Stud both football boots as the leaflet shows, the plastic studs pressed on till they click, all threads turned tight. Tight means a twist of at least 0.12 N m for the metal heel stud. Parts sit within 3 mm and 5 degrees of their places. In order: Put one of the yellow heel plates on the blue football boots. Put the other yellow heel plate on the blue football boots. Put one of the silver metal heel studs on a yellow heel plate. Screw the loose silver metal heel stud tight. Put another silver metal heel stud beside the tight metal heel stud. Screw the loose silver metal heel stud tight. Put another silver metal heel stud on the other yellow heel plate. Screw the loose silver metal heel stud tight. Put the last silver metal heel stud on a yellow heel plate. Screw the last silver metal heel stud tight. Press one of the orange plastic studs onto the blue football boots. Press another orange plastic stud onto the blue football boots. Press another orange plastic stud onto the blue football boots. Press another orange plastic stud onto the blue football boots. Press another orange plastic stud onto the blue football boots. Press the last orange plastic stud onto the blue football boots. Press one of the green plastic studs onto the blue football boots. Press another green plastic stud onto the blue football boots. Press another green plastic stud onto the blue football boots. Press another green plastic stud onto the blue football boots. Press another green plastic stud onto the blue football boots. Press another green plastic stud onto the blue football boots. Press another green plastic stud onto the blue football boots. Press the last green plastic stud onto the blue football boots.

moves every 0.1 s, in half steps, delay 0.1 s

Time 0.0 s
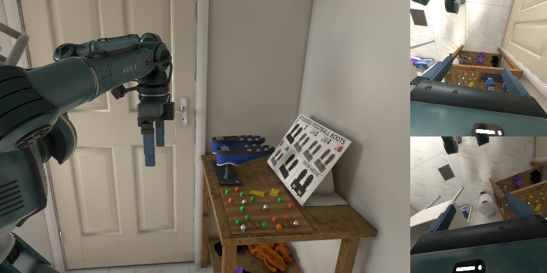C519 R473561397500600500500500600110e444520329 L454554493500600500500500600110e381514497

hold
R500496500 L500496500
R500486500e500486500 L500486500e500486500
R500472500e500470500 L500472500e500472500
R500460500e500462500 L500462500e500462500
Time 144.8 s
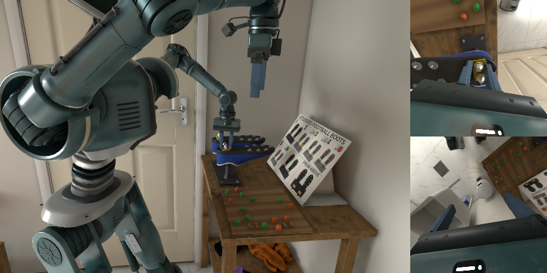C519 R533526415500600500526500596110e487484357 L524607528500600500403500524025e466511555

L499498498500444500500
L499498498500434500500
L500500500500436500500
L500500500500460500500
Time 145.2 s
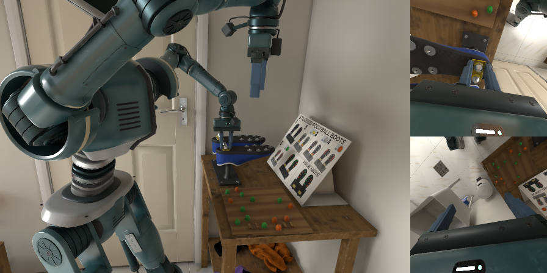C519 R533526415500600500526500596110e487484357 L524607528500600500400500490025e466511555

L500500500500486500475
hold
hold
hold
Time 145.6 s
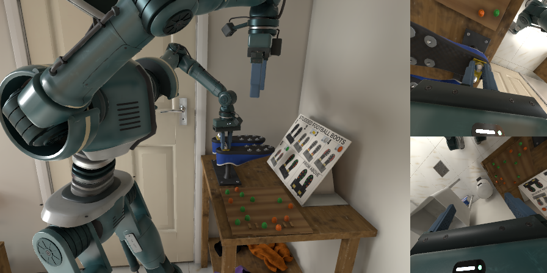C519 R533526415500600500526500596110e487484357 L524607528500600500404500472018e466511555

L500500500500508500500
L500500500500546500500
L500500500500584500500
L500500500500602500500e495504503
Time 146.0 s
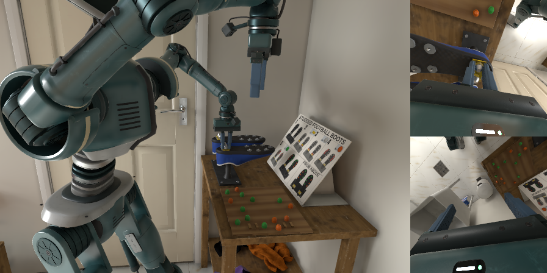C519 R533526415500600500526500596110e487484357 L524607528500600500401500487017e466511555

L500500500500604500500
L500500500500604500500
L498500499500604500500
L498500499501606498500
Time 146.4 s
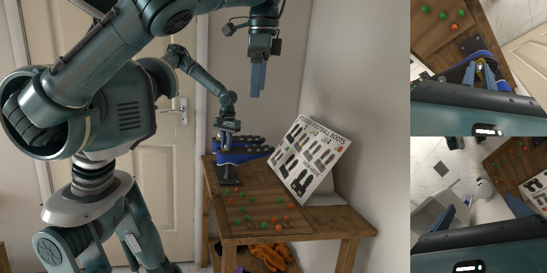C519 R533526415500600500526500596110e487484357 L524607528500600500420500560017e466512555

L498500499501606498500
L498500501500604500500
L498500501500604500500
L498500501500604500500
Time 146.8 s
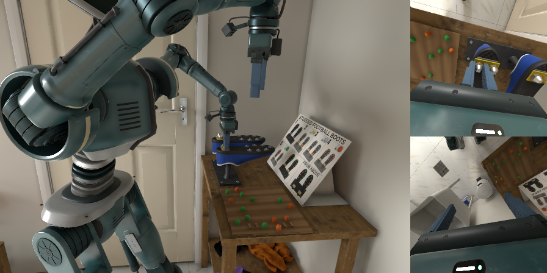C519 R533526415500600500526500596110e487484357 L524607528500600500498500600017e466511555

L498500501500604500500
L498500501500606500500
L498500501501604498500e493504502
L499500502501604498500
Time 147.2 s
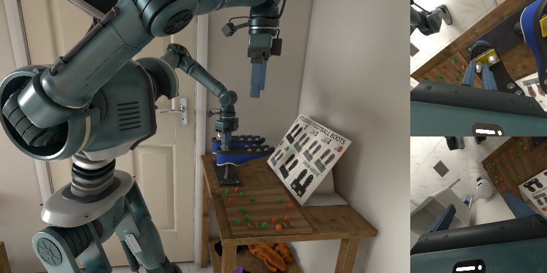C519 R533526415500600500526500596110e487484357 L524607527500600500570500571017e466511555

L499500502502604501500
L499500502502606501500
L499500502502606499500
L499500502501604498500
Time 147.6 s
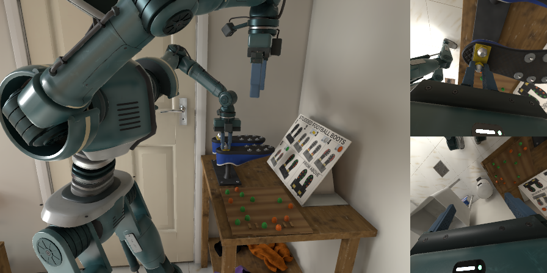C519 R533526415500600500526500596110e486484357 L524607527500600500600500500017e466512555

L499500502501604498500
L499500502501604498500
L499500502501606498500
L499500502501604498500
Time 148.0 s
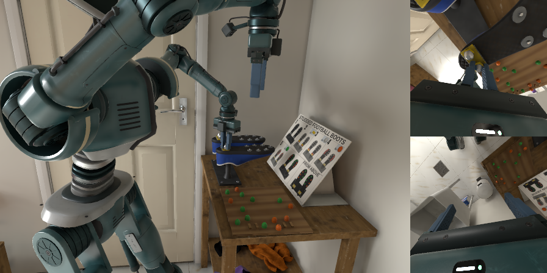C519 R533526415500600500526500596110e487484357 L524607527499600500570500428017e466512555

L499500502501604498500
L499500502501606498500
L499500502501598498500
L499498502501560498500
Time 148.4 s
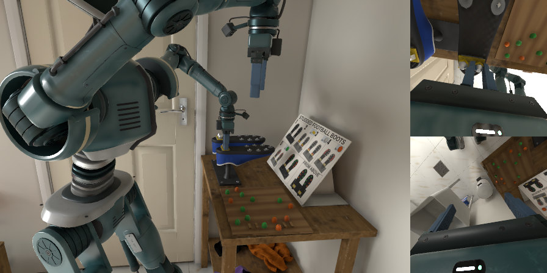C519 R533526415500600500526500596110e487484357 L524607528500600500498500400017e466512555

L500498500500520500500
hold
hold
L499498502500500500510
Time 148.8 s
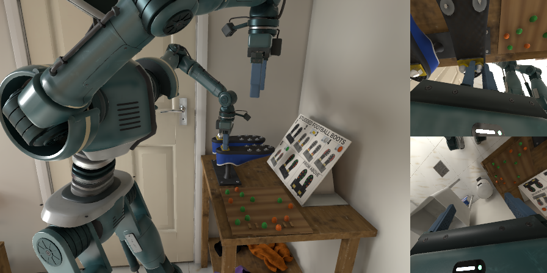C519 R533526415500600500526500596110e486484357 L524607528500600500480500402017e466512555

L499498502500500500504
L500498500
L501490502e493504502
L500482500500492500500
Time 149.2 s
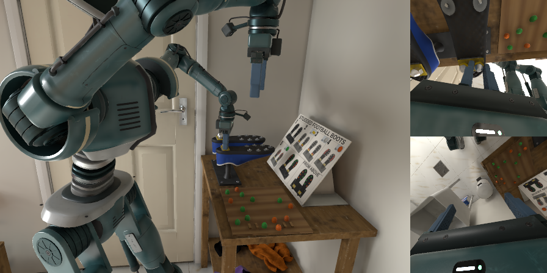C519 R533526415500600500526500596110e487484357 L524606528500600500480500402021e466511555

L499486498500456500500
L501494498500416500500
L500500500500398500500
L499500502500394500500
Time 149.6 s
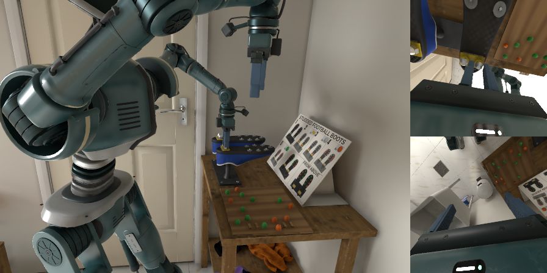C519 R533526415500600500526500596110e487484357 L524604528500600500523500403021e464511555

L500500500500394500500
L500500500498394499500
L500500500498396499500
L500500500499394502500
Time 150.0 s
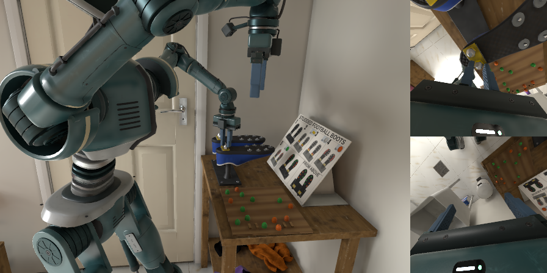C519 R533526415500600500526500596110e487484357 L524604528501600500586499449021e465510555

L500500500499394502500
L500500500500394500500e500504500
L500500500500394500500
L500500500499394502500
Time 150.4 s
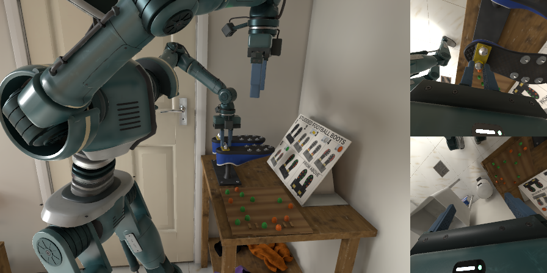C519 R533526415500600500526500596110e487484357 L524604528500600500598500518021e465510555

L500500500499394502500
L500500500500394500500
L500500500500394500500
L500500500500394500500
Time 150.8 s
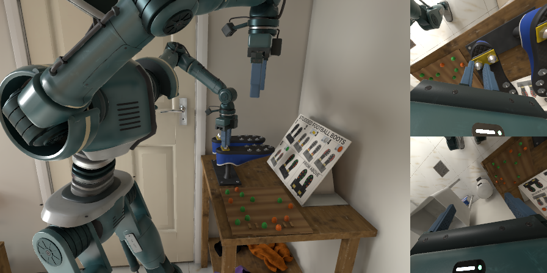C519 R533526415500600500526500596110e487484357 L524604528500600500547500588021e465510555

L500500500500394500500
L500500500498394499500e498506501
L500500500498394499500
L500500500500396500500
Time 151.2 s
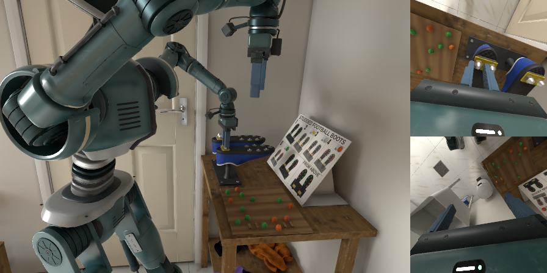C519 R533526415500600500526500596110e487484357 L524604528500600500478500598021e465510555

L500500500499396502500
L500500500499394502500
L500500500500394500500
L500500500500394500500
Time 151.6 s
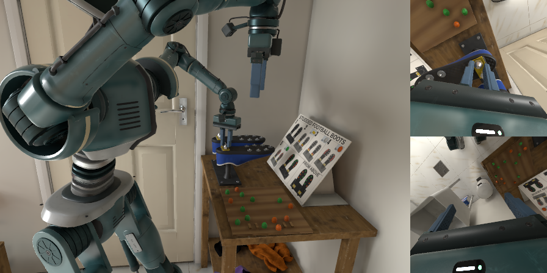C519 R533526415500600500526500596110e487484357 L524604528500600500410500543021e465509555

L500500500500394500500
L500502500500402500500
L500510500498440499500
L500516500498478499500
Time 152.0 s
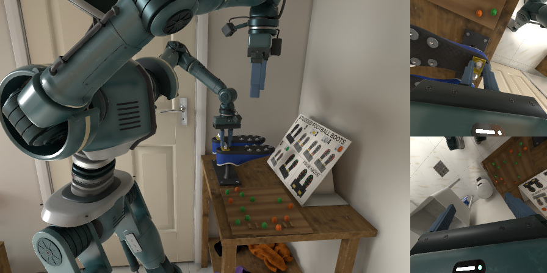C519 R533526415500600500526500596110e487484357 L524604528500600500403500477021e466509554

L500514500
hold
L500502500
L500502500500500500479
hold
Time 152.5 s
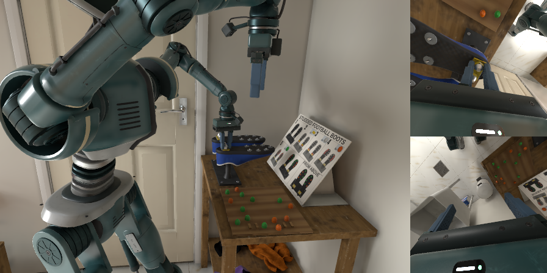C519 R533526415500600500526500596110e487484357 L524607528500600500405500468021e467510555

hold
hold
L500500500500508500500
L500500500502546501500
